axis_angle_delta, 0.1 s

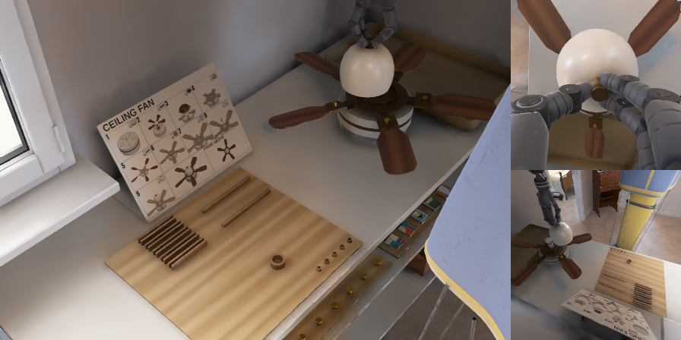R 804 -289 1177, 1 1 -100, 92 40 1, 8, tips 0 -15 176, 15 15 177, -15 16 178. Base. Camera -250 747 1996, 64 -39 -66, -55 -84 -3

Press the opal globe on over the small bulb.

position: 2.6 -5.2 1.2; rotation: -0.05 -0.06 -1.00 5.5; gripper: 0.0; thumb: 0.0 1.9 -0.9; index: 0.0 -1.4 -0.6; middle: 0.0 -1.6 -0.7
base: 0.0 0.0 0.0
